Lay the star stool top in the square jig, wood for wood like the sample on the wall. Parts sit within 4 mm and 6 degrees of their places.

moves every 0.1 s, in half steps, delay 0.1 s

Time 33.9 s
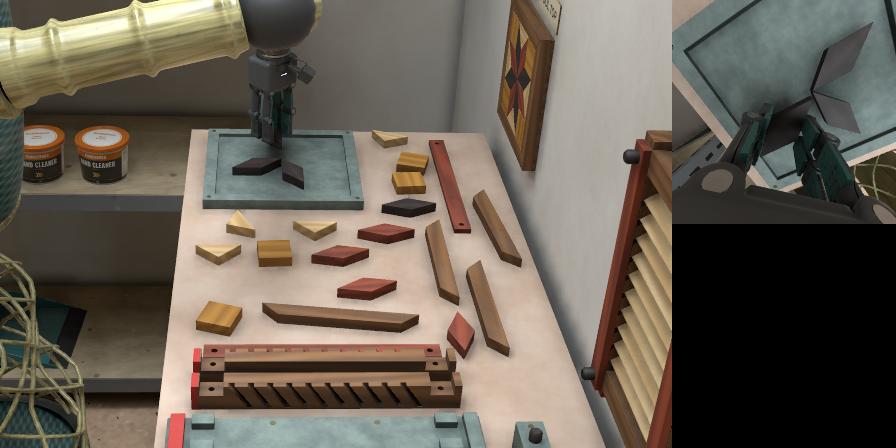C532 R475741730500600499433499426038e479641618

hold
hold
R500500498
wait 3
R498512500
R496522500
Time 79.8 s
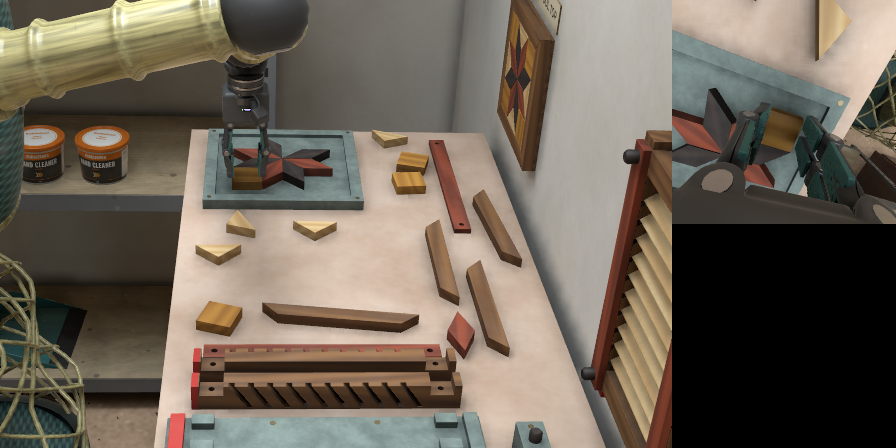C532 R465741692501600500401501486044e476631583

R497498410500474502500
R495502410500476500500
R495506416498476500500
R496512432498478500500
R498516450498480500500
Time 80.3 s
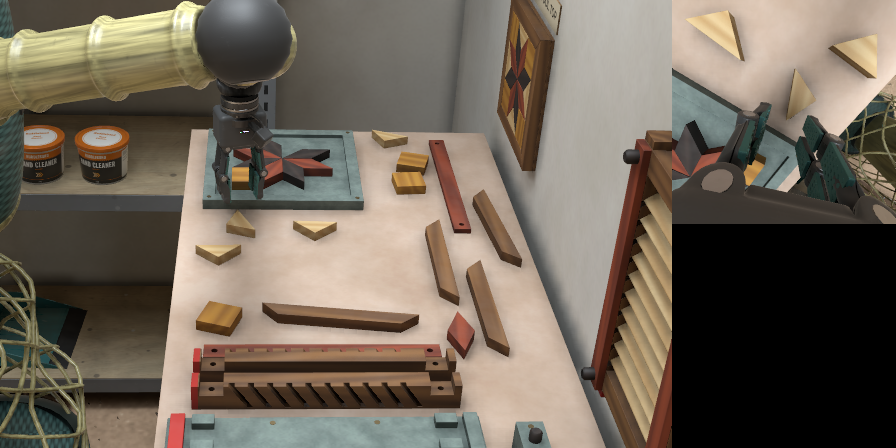C532 R464741671500600500407500464044e472630563

R499514468498486500500
R501508486
R500502496500498500500
hold
R500500500
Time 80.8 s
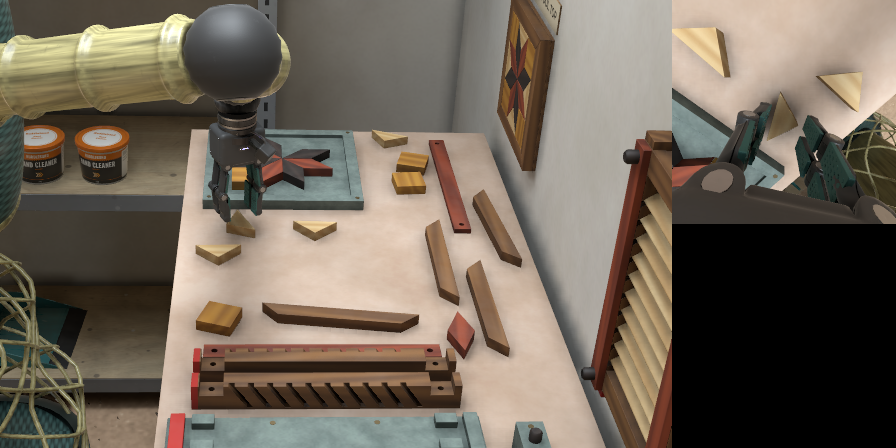C532 R464744663500600500411500454044e470632556

hold
R500502500
R500512500
R498522500
R498524502e507518507
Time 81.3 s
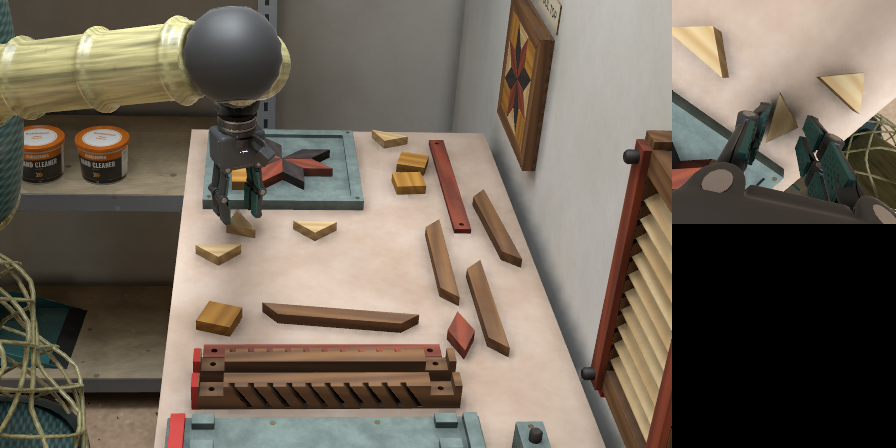C532 R464747662500600500411500454044e470633556

R500518502e506518501
R500510500
R500506500
hold
hold
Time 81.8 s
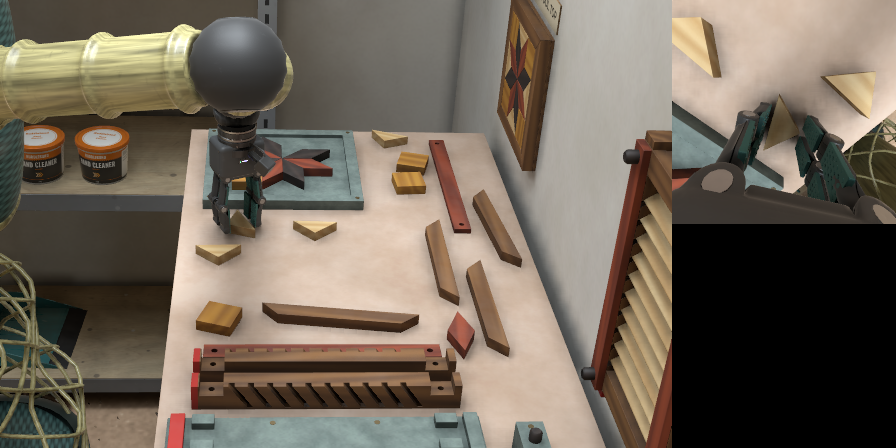C532 R464750663500600500411500454044e471636557

R500498500500500500485
hold
hold
hold
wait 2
R500486502
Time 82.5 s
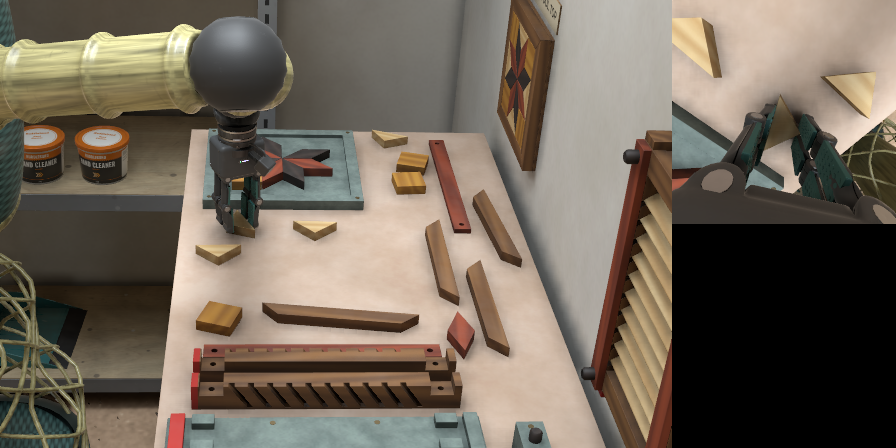C532 R464750663500600500411500454033e471636557

R500470502500502500500
R500456504500508500500
R502450506500514500500
R507458511500524500500
R507472517500532500500
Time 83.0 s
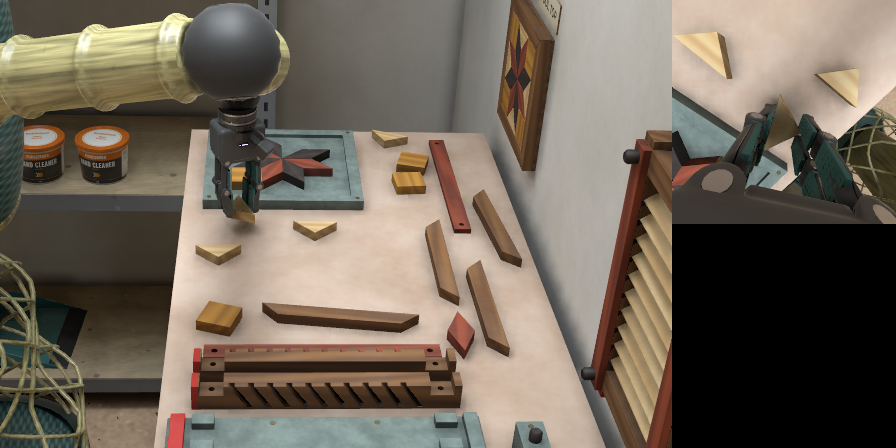C532 R464740664500600500408500462033e469629556

R510486521500534500500
R512496523500536500500
R512502523500536500500
R512502523500536500500
R512500523500536500500
